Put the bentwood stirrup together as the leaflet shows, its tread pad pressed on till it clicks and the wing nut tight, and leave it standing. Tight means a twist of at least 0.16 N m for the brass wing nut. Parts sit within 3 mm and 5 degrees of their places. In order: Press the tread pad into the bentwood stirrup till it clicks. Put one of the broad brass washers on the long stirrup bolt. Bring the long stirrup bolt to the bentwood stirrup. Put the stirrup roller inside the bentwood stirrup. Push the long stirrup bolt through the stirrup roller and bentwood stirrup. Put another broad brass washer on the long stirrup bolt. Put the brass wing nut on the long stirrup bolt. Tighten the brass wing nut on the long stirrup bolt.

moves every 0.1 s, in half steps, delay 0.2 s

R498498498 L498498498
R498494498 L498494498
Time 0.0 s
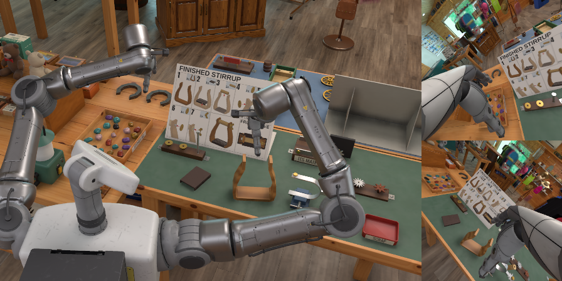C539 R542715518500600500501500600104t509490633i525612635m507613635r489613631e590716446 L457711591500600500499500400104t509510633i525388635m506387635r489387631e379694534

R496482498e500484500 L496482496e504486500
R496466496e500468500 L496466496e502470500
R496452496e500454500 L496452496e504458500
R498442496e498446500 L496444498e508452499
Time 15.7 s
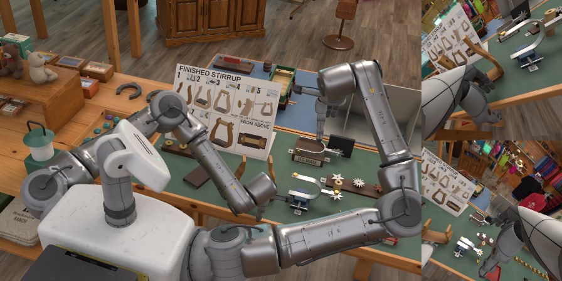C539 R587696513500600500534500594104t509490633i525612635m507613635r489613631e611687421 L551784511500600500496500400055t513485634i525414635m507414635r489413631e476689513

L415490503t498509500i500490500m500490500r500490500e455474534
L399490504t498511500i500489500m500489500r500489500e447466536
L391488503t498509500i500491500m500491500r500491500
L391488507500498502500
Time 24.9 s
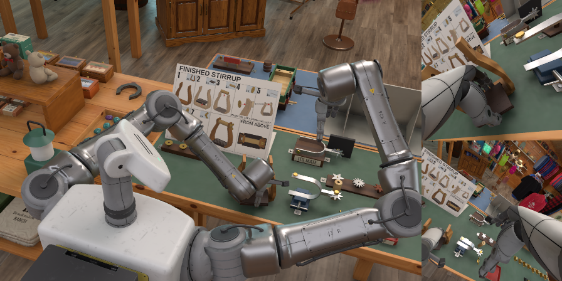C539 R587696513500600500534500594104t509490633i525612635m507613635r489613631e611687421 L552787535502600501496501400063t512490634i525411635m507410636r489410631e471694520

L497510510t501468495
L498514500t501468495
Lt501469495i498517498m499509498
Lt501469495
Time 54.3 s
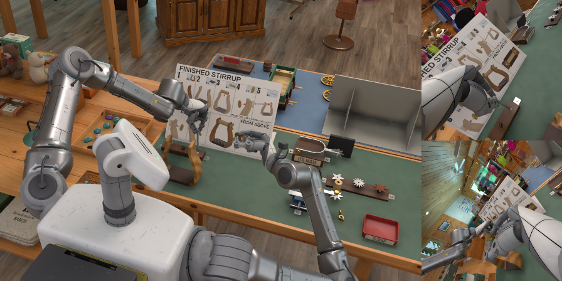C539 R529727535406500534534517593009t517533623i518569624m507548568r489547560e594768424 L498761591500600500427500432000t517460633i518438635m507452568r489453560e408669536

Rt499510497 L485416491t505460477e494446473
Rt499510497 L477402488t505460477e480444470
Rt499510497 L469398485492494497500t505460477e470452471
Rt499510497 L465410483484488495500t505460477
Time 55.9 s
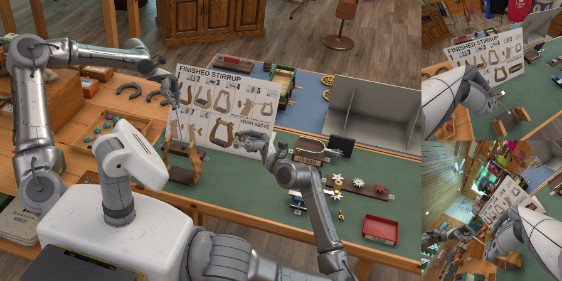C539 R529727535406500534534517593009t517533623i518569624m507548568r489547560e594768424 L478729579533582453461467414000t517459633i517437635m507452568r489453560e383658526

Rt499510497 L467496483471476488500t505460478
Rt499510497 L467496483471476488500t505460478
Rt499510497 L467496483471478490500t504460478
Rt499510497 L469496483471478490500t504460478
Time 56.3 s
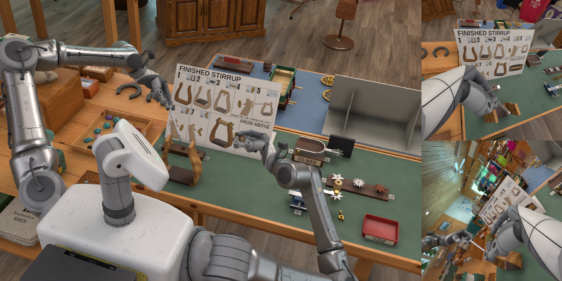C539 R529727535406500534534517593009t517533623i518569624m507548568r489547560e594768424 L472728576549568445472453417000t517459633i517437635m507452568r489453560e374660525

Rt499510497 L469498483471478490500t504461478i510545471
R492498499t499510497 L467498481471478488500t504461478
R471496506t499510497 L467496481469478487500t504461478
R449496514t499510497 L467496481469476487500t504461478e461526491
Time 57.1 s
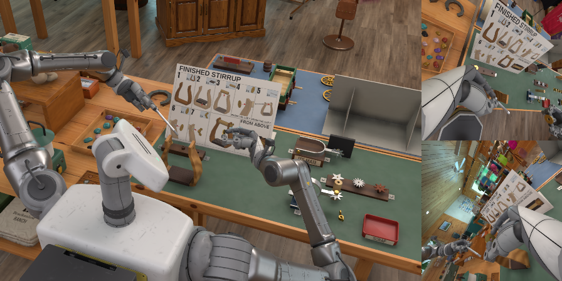C539 R516726538406500534533517593009t517533623i518569624m507548568r489547560e591769434 L461726570576533444486424436000t517459633i517437635m507452568r489453560e357668519

R420494521t499510497 L470496479471478490500t504461478e457532480
R422494520t499510497 L470496479471478488500t504461478e458530478
R420496519t499510497 L472496478471476488500t504461478
R422494520t499510497 L472496478471478488500t504461478
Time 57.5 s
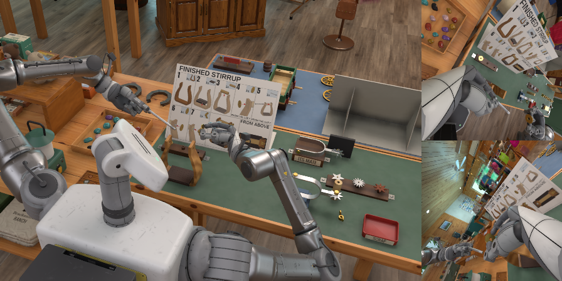C539 R500725544406500534533517593009t517533623i518569624m507548568r489547560e583771447 L455725566587515453489413451000t517459633i517437635m507452568r489453560e347674514

R430494518t499510497 L476496480475480490500t504461478
R447496514t499510497 L481498482479484492500t504461478i510545470e475518482
R469496505t499510497 L491498489t504461478
Rt499510497 L499498494496498498500t504461478
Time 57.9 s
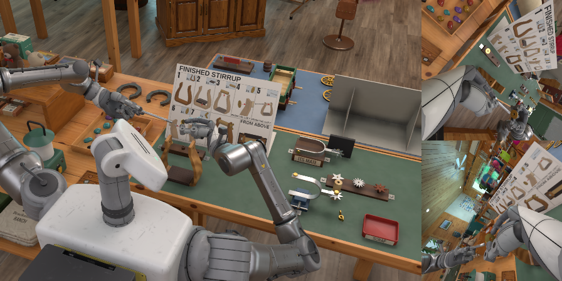C539 R485725548406500534533517593009t517533623i518569624m507548568r489547560e572773458 L450724563594501465489407466000t517459633i517437635m507452568r489453560e340677508

Rt499510497 Lt504461478
Rt499510497 Lt504461478
Rt499510497 Lt504461478
Rt499510497 Lt504461478
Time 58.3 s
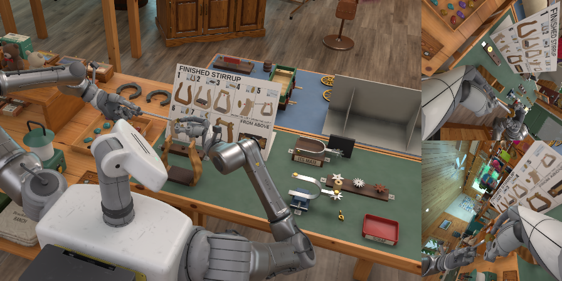C539 R484725548406500534534517593009t517533623i518569624m507548568r489547560e571773459 L450724563594500466488406468000t517459633i517437635m507452568r489453560e339678508

Rt499510497 Lt504461478
Rt499510497 Lt504461478
R504498496t499510497 L504498496t504461478
R506500497t499510497 L506498495t504461478
R506500497t499510497 Lt504461478
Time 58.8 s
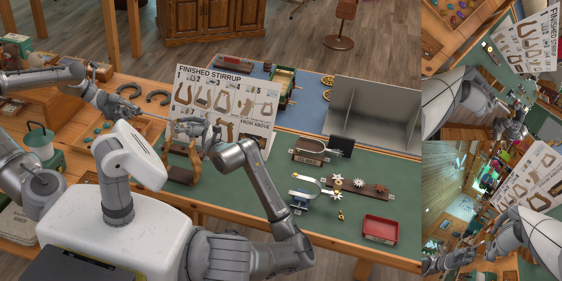C539 R484724548406500534534517593009t517533623i518569624m507548568r489547560e571773459 L449724563594500466488406468000t517459633i517437635m507452568r489453560e339678508

Rt499510497 Lt504461478
Rt499510497 Lt504461478
Rt499510497 Lt504461478
R498498496t499510497 Lt503461478
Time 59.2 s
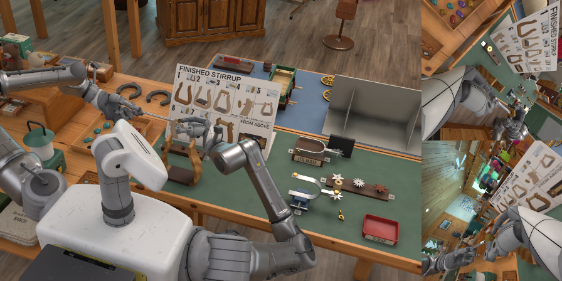C539 R484725548406500534534517593009t517533623i518569624m507548568r489547560e572773458 L450724563594500466488406468000t517459633i517437635m507452568r489453560e339678508

R494496496502508504500t499510497 Lt503461478
R488496495503518508500t499510497 Lt503461478
R484496497505524512500t499510497 Lt503461478
R482494497507524513500t499510497 Lt503461478
R484496499505516508500t499510497 Lt503461479
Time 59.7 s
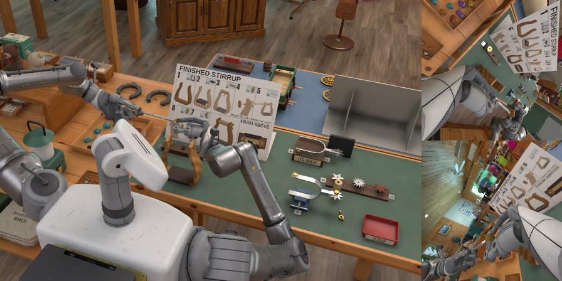C539 R482724549410495543542517589009t517533623i518569624m507548568r489547560e564780458 L450724563594500466488406468000t517459633i517437635m507452568r489453560e339678508

R488498501502510504500t499510497 Lt503461479
Rt499510497 Lt503461479
R500498498500502502500t499510497 Lt503461479
Rt499510497 Lt503461478
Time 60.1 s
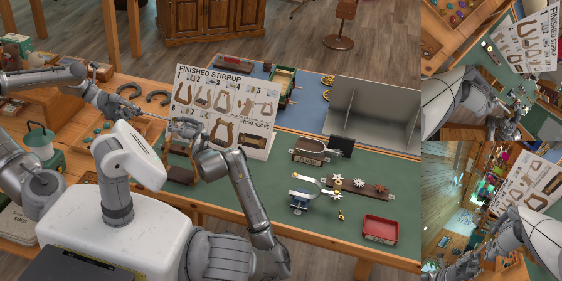C539 R480724549414490550548517586009t517533623i518569624m507548568r489547560e555785458 L450724563594500466488406468000t517459633i517437635m507452568r489453560e340678508

Rt499510497 Lt503461478
Rt499510497 Lt503461478
Rt499510497 Lt503461479
Rt499510497 Lt503461479
R498496498t499510497 Lt503461479
R496496500500498498500t499510497 Lt503461479
R494498499t499510497 Lt503461479i510545470
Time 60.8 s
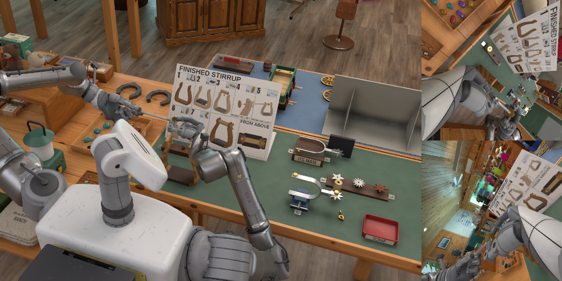C539 R480724549414490550548518586009t517533623i518569624m507548568r489547560e555785458 L450724563594500466488406468000t517459633i517438635m507452568r489453560e340678508

R492498501t499510497 Lt503461479
R488498503t499510497 Lt503461479
R484498505t499510497 Lt503461479
R479498506t499510497 Lt503461479
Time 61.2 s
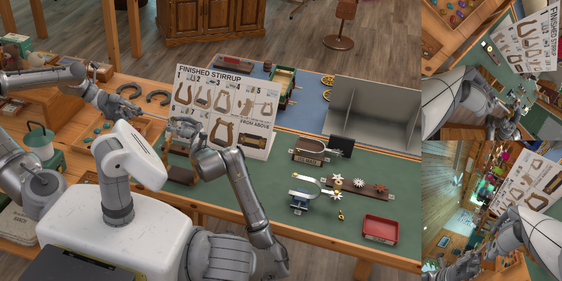C539 R478724550414490550548517586009t517533623i518569624m507548568r489547560e554784459 L450724563594500466488406468000t517459633i517437635m507452568r489453560e340678508

R477498508t499510497e471504512 Lt503461479
R475498508t499510497e469504511 Lt503461479
R475500506t499508497i501491496e475502512 Lt503461479
R480498504t499505499i501494498m500500501r500499501e485498511 Lt503461479
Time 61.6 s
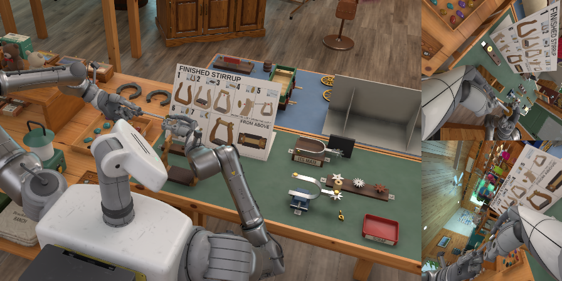C539 R474724552414490550548517586009t517533623i518570624m507548568r489547560e549785461 L449724563594500466488406468000t517459633i517438635m507452568r489453560e339678508

Rt499505498m500500503r500498503 Lt503461479
Rt499505499m500499504 L502496498t503461479
Rt499505498r500499503 Lt503461479
Rt499505498m500500502 Lt503461479
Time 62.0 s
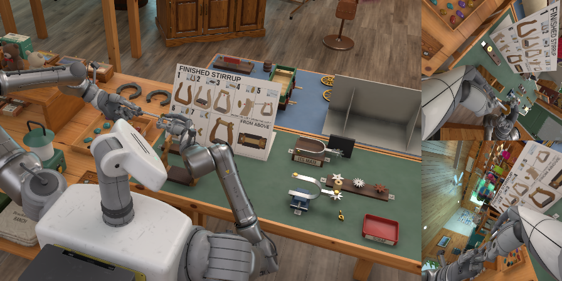C539 R471724554414490550548517586009t517533623i519570624m507548570r489545562e547785462 L450724563594500466488406468000t517459633i517437635m507452568r489453560e340677508

Rt499505498 Lt503461479
Rt499503499i500496498 Lt503461479
Rt500501500i500499500 Lt503461479
Rt500499500i500501500m500500499r500500499 Lt503461479
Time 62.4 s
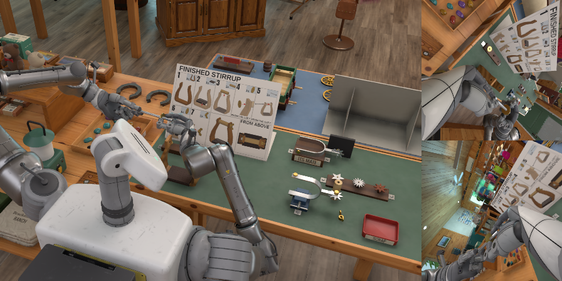C539 R471724553414490550548517586009t517533622i519570624m507548573r489545564e547785462 L450724563594500466488406468000t517460633i517437635m507452568r489453560e340677508

Lt503461479
Rt500499500i500502500 Lt503461479
Rt499496500i499503500m500499502r500500502 Lt503461479
Rt499493500i499506500m500499505r500499505 Lt503461479
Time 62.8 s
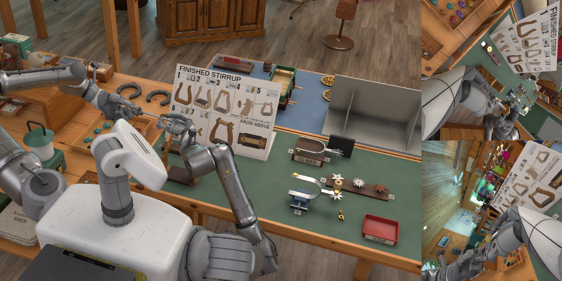C539 R471724553414490550548517586011t517532622i519570624m507548572r489545564e547785462 L450724563594500466488406468000t517460633i517437635m507452568r489453560e340678508

Rt499491500i499508500m500500506r500499506 Lt502461479
Rt499493500m500500505 Lt502461479
Ri499503500m500500503r500500503 Lt502461479
Rm500500502 Lt502461479
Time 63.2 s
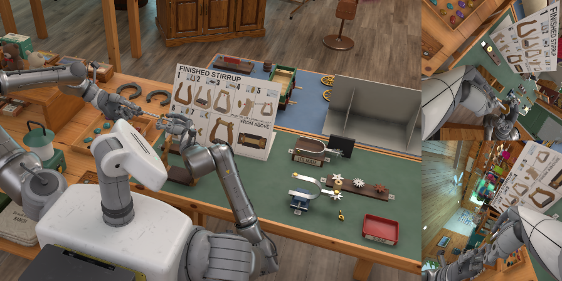C539 R471724553414490550548517586022t515525622i517578624m507547577r489544569e547785462 L450724563594500466488406468000t517460633i517438635m507452568r489453560e340677508

Lt502461479
R507498493 Lt502461479
R525498486 Lt502461479
R546498478 Lt502461479i510546469
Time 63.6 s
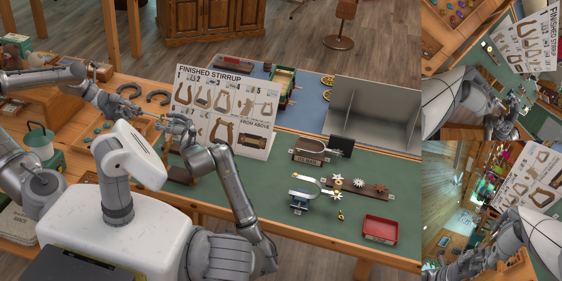C539 R471724553414490550548517586025t515522622i517579624m507547580r489544571e547785462 L450724563594500466488406468000t517460633i517438635m507452568r489453560e340677508

R561498469 Lt502461479
R565496467 Lt502461479
R559496471 Lt502461479
R544498478 Lt502461479
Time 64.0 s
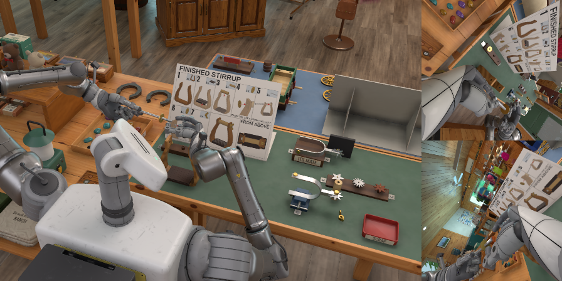C539 R482724548414490550548517586025t515522622i517579624m507547580r489544571e557785456 L450724563594500466488406468000t517460633i518437635m507452568r489453560e340677508

R523498486 Lt502461479
Lt502461479
Lt502461479
Lt502461479
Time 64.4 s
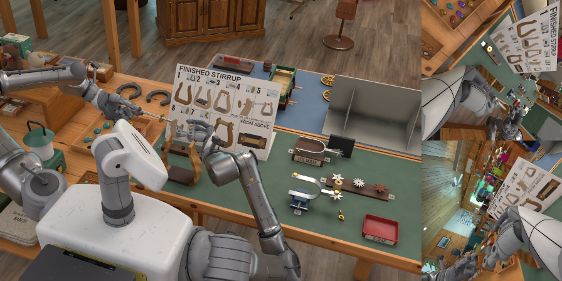C539 R488723545414491550548517586025t515522622i517579624m507547580r489544571e562784453 L450724563594500466488406468000t517460633i518437635m507452568r489453560e340678508

R502498496i500501500 Lt502461479
Rt499496504i499506505 Lt502461479
Rt497487510i499517511 Lt502462479
Rt495476511i500522511 Lt502462479
Rt495473506i501523505 Lt502462479
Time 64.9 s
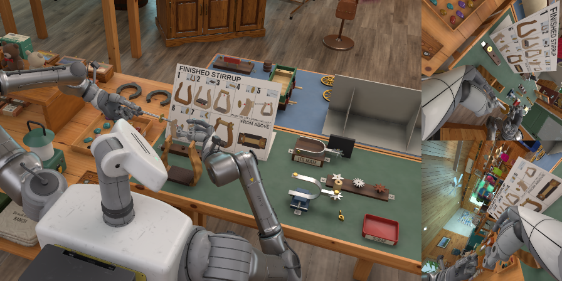C539 R488723545414490550548517586029t514520625i516584627m507547580r489544571e563784452 L450724563594500466488406468000t517460633i518437635m507452568r489453560e340678508

Lt502461479
Ri501507499 Lt502461479
Ri500502499 Lt502462479
Lt502462479
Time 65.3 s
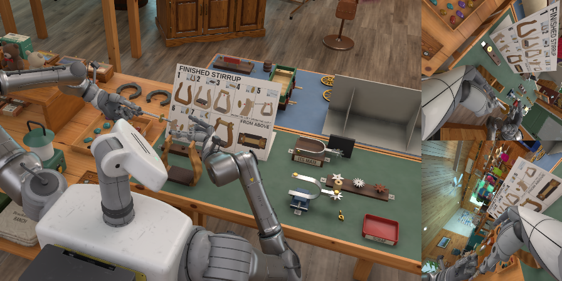C539 R488723545414490550548517586071t509492634i516610635m507547580r489544571e563784452 L450724563594500466488406468000t517460633i518438635m507452568r489453560e340678508

Lt502462479
Ri500501500 Lt502462479
Lt502462479
Lt502462479
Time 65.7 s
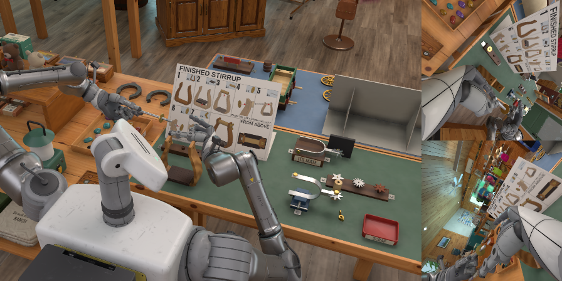C539 R488723545414490550548517586073t509490633i516612634m507547580r489544571e563784453 L450724563594500466488406468000t517460633i518438635m507452568r489453560e340678508

Lt502462479
Lt502462479
Re532476505 Lt502462479
Re563450509 Lt502462479
Re575434512 Lt502462479
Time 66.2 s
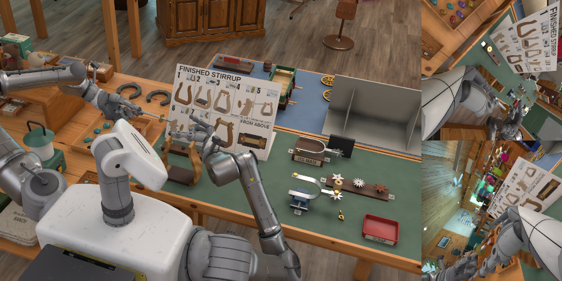C539 R488724545414490550548517586073t509490633i516612634m507547580r489544571e565783453 L450724563594500466488406468000t517460633i518438635m507452568r489453560e340678508

Re571430514 L502498496t502462479
R504498496t501503500i500499500e565428511 Lt502462479
R526500496500500496500t501506500i500495501e565434493 L498508498497500490500t502462479
R553502494499498494500t502509500i500493501 L494520499494500479500t502462479e495542514
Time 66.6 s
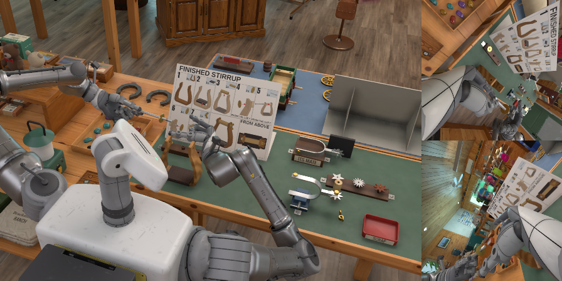C539 R488724545414490550548517586073t509490633i516612634m507547580r489544571e579769455 L450724563594500466488406468000t517460633i518438635m507452568r489453560e340678508

R569504492497496492500t502510501i500491501 L494526501490500475500t502462479e491562515
R573506492497496490500t502510500i500490500 L494526501490500475500t502462479e487576513
R575506492499496490500t502511500i500490500 L494524501492500475500t502462479e483590509
R581506493499496488500t502511500i500490500 L492526501490500473500t502462479e482608504
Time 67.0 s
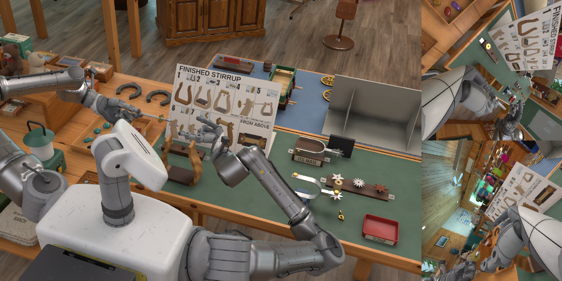C539 R498725545413495549547516587057t511501634i517603636m507547580r489544571e593758447 L449728564593486466476407473000t517460633i518438635m507452568r489453560e337688510

R587506491499496488500t502510500i500490500 L492528501489500469500t502462480e486624505
R595508490499496488500t502511501i500489500 L492532503489500467500t502462480e488636497
R603510491497494486500t500499500i500498500 L492536503489500463500t502462480e499646494
R599508490497494486500t500504500i500496500m500500499r500500499 L492534503489500467500t502462479e505632490
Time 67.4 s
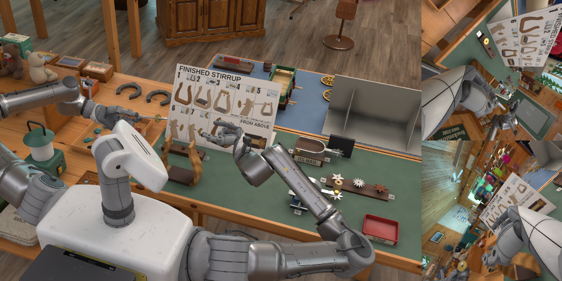C539 R515727543412503547547514587037t513515634i517589636m507547580r489544571e606740434 L447733565588466468458412479000t517460633i518438635m507452568r489453560e334711510

R581504493499496490500t500497500i500499500m500500501r500499500 L494524501490500475500t502462479e509594493
R563504495499498492500t500501500i500495500 L496514500494500481500t502462479e510566495
R555504495499500492500t501502500i500496500m500500501r500500501 L498510498495500486500t502462480e510554495
R559502495499500492500t501504500 L498510500495500488500t502462480e510548495
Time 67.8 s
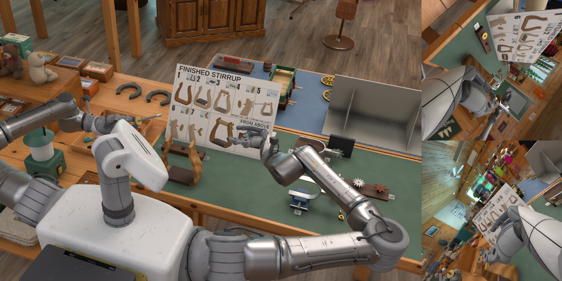C539 R533729542411511543544511589033t513517634i517585636m507547580r489543571e613710426 L445738566580447471442420485000t517460633i518438635m507452568r489453560e334731507

R571506492497496490500 Lt502462479
R589510489497496488500t500503499i500495499m500500499 L498502498500500498500t502462479
R605512489495496484500t500499500i500499500 L492506503503498508500t502462479e500500500
R611514487495496484500t500501500i500498500 L485516513506496521500t502462479e496490500
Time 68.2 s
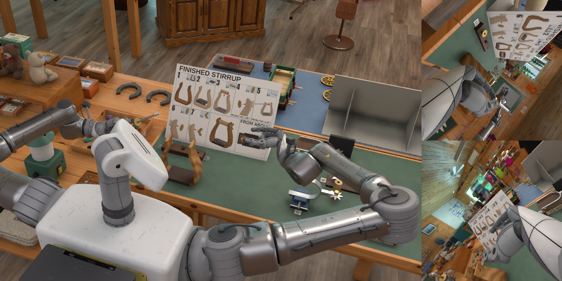C539 R547730541411516542544509589028t514520634i517581636m507547581r489543572e610685424 L445740566576441473436424487000t517460633i518438635m507452568r489453560e335737506

R611512489495496484500i500502500 L478522520509496531500t502462479e496484502
R609514491495496484500t500501500 L474526524511496535500t502462479e496488500
R609512493496494482500 L472526526513494537500t501462479e496486500
R609512493496494482500 L472528524513494539500t501462479
